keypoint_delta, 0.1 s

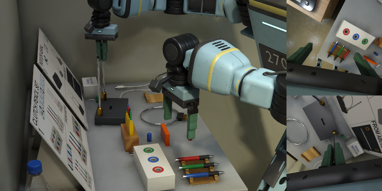R -150 588 1656, 0 100 0, -98 0 19, 7. L 94 584 1118, 0 100 0, -45 0 89, 110. Base. Camera 795, 0 41 91, 100 0 0

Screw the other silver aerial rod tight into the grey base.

R500500499492500492511500511 L500500500
